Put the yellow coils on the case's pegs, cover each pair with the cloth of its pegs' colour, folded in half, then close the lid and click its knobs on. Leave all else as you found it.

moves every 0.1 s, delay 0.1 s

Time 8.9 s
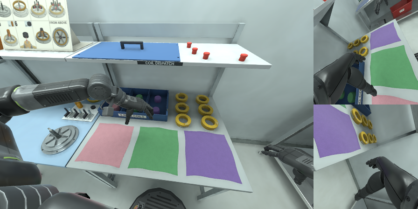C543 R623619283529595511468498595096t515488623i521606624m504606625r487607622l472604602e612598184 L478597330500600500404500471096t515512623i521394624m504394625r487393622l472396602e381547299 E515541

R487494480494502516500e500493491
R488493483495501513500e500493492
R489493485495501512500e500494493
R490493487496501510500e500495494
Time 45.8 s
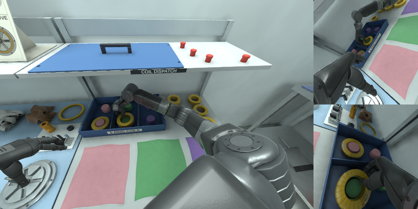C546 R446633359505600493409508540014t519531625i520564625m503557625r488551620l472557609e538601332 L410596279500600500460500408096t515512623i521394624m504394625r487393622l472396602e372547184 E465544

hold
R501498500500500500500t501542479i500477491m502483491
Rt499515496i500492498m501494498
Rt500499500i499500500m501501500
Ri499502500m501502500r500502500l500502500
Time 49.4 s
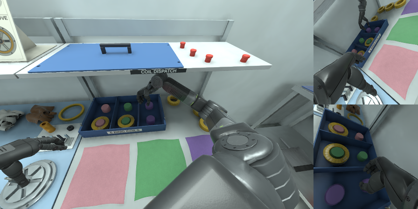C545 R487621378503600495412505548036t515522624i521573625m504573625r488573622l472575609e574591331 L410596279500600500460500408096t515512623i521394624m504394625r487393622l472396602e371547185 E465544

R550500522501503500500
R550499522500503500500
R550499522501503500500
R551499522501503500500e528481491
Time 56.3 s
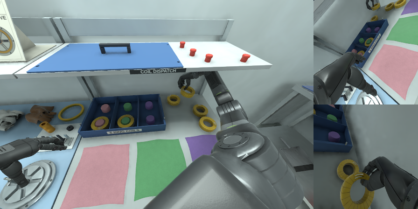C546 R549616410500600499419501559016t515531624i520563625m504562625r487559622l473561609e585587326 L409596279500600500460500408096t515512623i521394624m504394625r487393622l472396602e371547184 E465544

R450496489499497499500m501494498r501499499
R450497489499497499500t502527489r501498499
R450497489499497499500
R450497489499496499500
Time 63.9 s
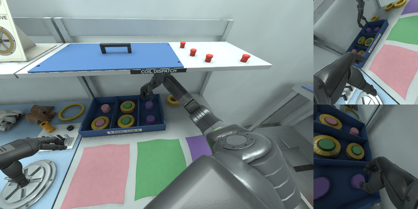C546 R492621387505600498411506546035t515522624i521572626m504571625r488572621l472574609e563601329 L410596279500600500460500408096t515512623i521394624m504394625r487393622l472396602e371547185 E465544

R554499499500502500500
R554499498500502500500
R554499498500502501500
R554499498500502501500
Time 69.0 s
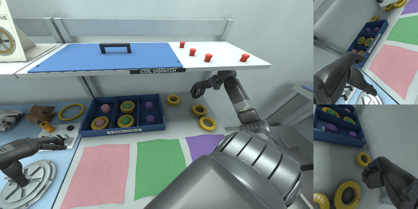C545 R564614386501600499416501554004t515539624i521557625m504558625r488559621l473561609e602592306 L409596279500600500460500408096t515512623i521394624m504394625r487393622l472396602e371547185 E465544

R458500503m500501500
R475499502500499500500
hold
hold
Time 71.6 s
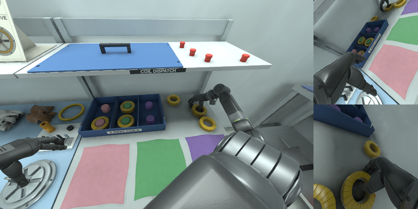C545 R573641385500600500417500556030t515524624i521569625m504570625r488570622l473572609e600602298 L410596279500600500460500408096t515512623i521394624m504394625r487393622l472396602e371547185 E465544

Rt500503500i500496500m500498500r500494500l500494500
Rt501513495i500495497m500498498
Rt504534484i499485493m501493496
Rt508548469i499475487m501487493
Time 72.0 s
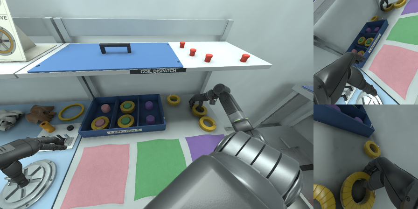C546 R573641385500600500417500556017t515532624i521564625m504565625r488562622l473563609e600602298 L410596279500600500460500408096t515512623i521394624m504394625r487393622l472396602e371547185 E465544

Rt508545471i499473488m501486494
R498498500t508545471i500470487m501483493r500497500l500498500
Ri501469486
Rm501482492
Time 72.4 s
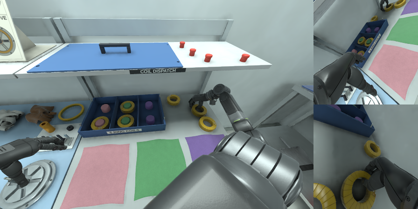C546 R573641385499600500417500556015t514535623i519565625m504566625r488561622l473563609e599602298 L409596279500600500460500408096t515512623i521394624m504394625r487393622l472396602e371547185 E465544

R499498500500500499500r501492497
hold
hold
R499498499
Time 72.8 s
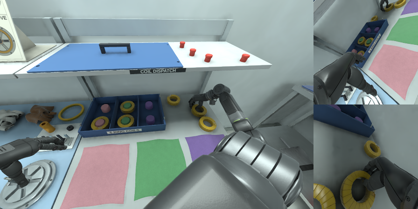C546 R573641385500600500417500556015t516535623i522564625m504565625r488559622l473562609e600602298 L410596279500600500460500408096t515512623i521394624m504394625r487393622l472396602e371547185 E465544

hold
hold
hold
R499495500
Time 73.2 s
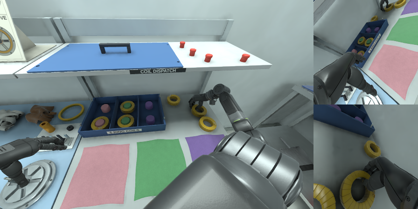C546 R573641385500600500417500556015t516535623i522564625m504565625r488559622l473562609e600602298 L409596279500600500460500408096t515512623i521394624m504394625r487393622l472396602e371547185 E465544

R499492500
R499486500
R499480499
R499472499t506546470m501485494r500497499
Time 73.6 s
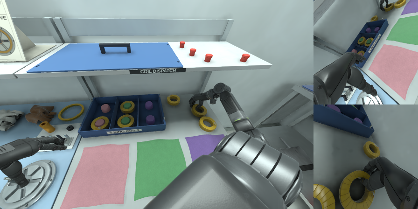C546 R573637384500600500417500556015t517534623i521564625m504563624r488557621l473562609e600601298 L409596279500600500460500408096t515512623i521394624m504394625r487393622l472396602e371547184 E465544

R499464500
R498454500
R495450500r500500499
R481458501500499500500
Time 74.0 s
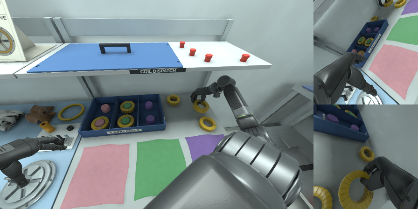C546 R573624385500600500417499556015t517534623i522564625m504564625r488557621l473562609e602597300 L409596279500600500460500408096t515512623i521394624m504394625r487393622l472396602e371547184 E465544

R467472502499498500500t504546470i498471486r500498499
R455485504499497499500
R451493504500497499500
R449497504500498499500r501496499
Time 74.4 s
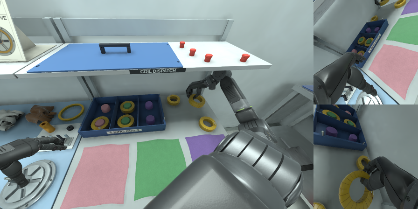C546 R557615386500600500415500553015t517534623i522564625m505564625r488557621l473562609e601592307 L409596279500600500460500408096t515512623i521394624m504394625r487393622l472396602e371547184 E465544

R449498504500498500500
R449497504500497500500
R449497504500497500500t504546470r500498499
R449497504500497500500
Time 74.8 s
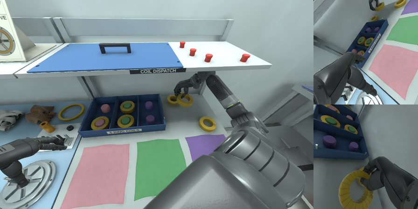C546 R538616388500600500413500550015t517534623i522563625m505564625r488557621l473562609e596591315 L409596279500600500460500408096t515512623i521394624m504394625r487393622l472396602e371547184 E465544

R449497503500498500500
R449496503500498500500
R449496503500497500500
R449496503500497500500
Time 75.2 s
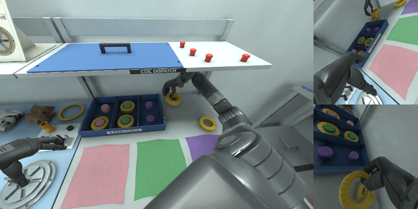C546 R518616390500600500412500547015t517534623i522563625m505564625r488557621l473562609e585593323 L410596279500600500460500408096t515512623i521394624m504394625r487393622l472396602e371547184 E465544

R449497503500497500500
R449497503500497500500
R449497503
R450496503500498499500
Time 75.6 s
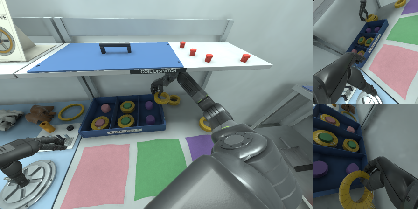C546 R501616392499600500410500544015t517534623i522563625m505564625r488557621l473562609e573595328 L410596279500600500460500408096t515512623i521394624m504394625r487393622l472396602e371547184 E465544

R452498503500497499500
R459504502
R469512501500498500500t504546471i498471487r501496499
R483517500
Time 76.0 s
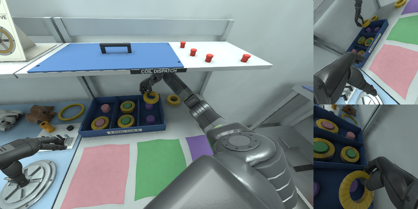C546 R482618393500600500409500541015t516534623i522563625m505564625r488557621l473562609e556596334 L410596279500600500460500408096t515512623i521394624m504394625r487393622l472396602e372547184 E465544

R493518499
R499516499r500499499
R501512499
R501505499
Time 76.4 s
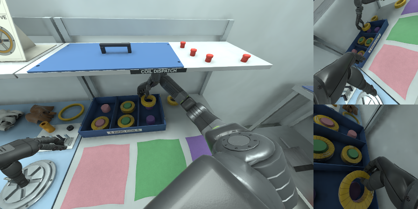C546 R480626393500600500408500540015t516534623i520564625m504564625r488557621l473562609e554599332 L410596279500600500460500408096t515512623i521394624m504394625r487393622l472396602e372547184 E465544

Rt503545471r500496499
hold
R500496499500500499500
Rr500499499
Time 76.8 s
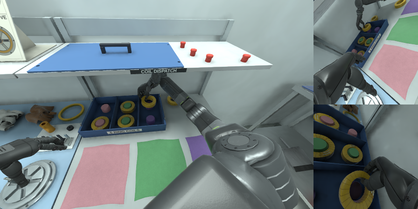C546 R480627393500600500408500540015t516534623i520563625m504564625r488557621l473562609e554599332 L410596279500600500460500408096t515512623i521394624m504394625r487393622l472396602e372547184 E465544

R501497500499500498500
R501499500499500497500
R501501501498500496500i499472487r501496499
R501504502497500495500
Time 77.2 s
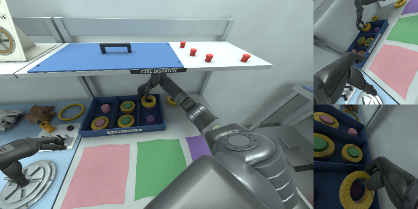C546 R480627394502600499409503540015t515534623i521563625m504564625r487558621l473562609e553598333 L410596279500600500460500408096t515512623i521394624m504394625r487393622l472396602e372547184 E465544

R501505503497500495500
R500506501
R500507499
R501505499
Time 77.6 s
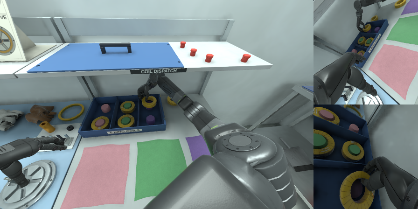C546 R480631394506600496409507540015t515534623i523563625m505564625r488558621l473561609e551598333 L410596279500600500460500408096t515512623i521394624m504394625r487393622l472396602e372547184 E465544

R501503500t504545472i497473488
R501503500
hold
Ri500472487r500497499l496502500
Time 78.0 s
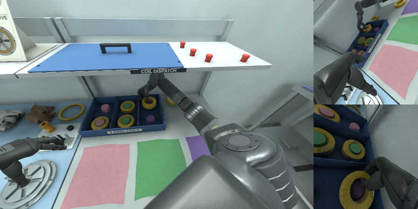C546 R480633395506600497409507540015t515534623i519564625m504564625r488557621l475559609e551598333 L410596279500600500460500408096t515512623i521394624m504394625r487393622l472396602e372547185 E465544

R501498500
hold
hold
R501500501499500500500t502536482i499478492m500489496r501498499
R501501501t500513496i500492498m500496499r500499500l499501500
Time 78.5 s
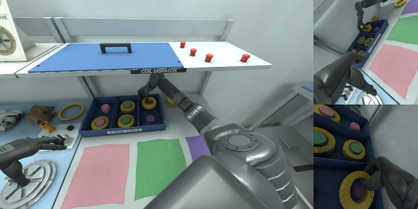C546 R480633395506600497409507540015t515534623i521563625m504564625r488558621l475559608e551599333 L410596279500600500460500408096t515512623i521394624m504394625r487393622l472396602e372547185 E465544

Rt500499500i500501500m500501500r500501500l500501500
Rr500502500l499502500
Rt500500499i500503500m500503500r500503500l499503501
R500500500t500499499i500503500m500503500r500503500l498504501
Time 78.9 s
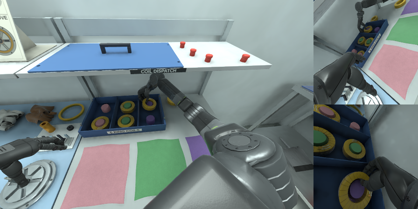C545 R480633395506600497409507540018t515532624i521564625m504565625r488559621l476559608e551598333 L410596279500600500460500408096t515512623i521394624m504394625r487393622l472396602e371547185 E465544

Rt500494500i500505500m500505500r500506500l497508501
Rt500494500i500503500m500503500r500508500l496510501
Rt500496501i500501500m500501500l495512501
Rl495511501
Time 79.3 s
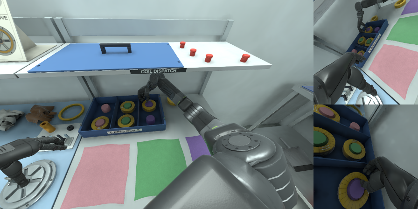C545 R480633395506600497409507540028t515526623i521569625m504569625r488566621l476563608e551599333 L410596279500600500460500408096t515512623i521394624m504394625r487393622l472396602e371547185 E465544

Rm500499500l494512501
R501496501t500496500i500504500m500504500r500505500l494515501
R503486500l493517500
R511476498l492516499
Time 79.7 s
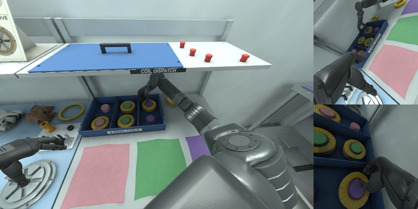C545 R481632394506600496409507540031t515524624i521570625m504570625r488570621l476571609e552598333 L410596279500600500460500408096t515512623i521394624m504394625r487393622l472396602e371547185 E465544

R522466494500501500500l492513499
R535473486500501500500l499499500
R545483481500502501500l503492501
R551495479500503501500l504491501
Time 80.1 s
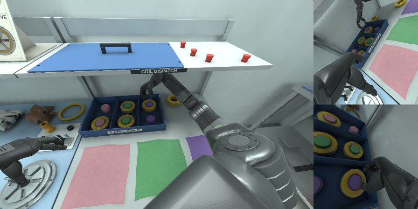C546 R490622391506600497409507541036t515522624i521572625m504573625r488573621l469583608e564597331 L410596279500600500460500408096t515512623i521394624m504394625r487393622l472396602e372547184 E465544

R553499479500503501500
R552500479500503501500l501497500
R551500480500502501500l500499500e550494473
R551500480500502500500e548491470
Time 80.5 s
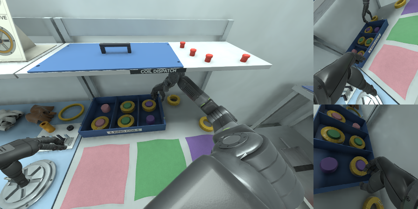C546 R510621383504600498411505545036t515522624i521572625m504573625r488573621l473575609e585595321 L410596279500600500460500408096t515512623i521394624m504394625r487393622l472396602e371547185 E465544

R551499479500502500500e546489468
R551498479500503500500e542489465
R551500479500503501500e534497461
R551500480500503501500e525505459
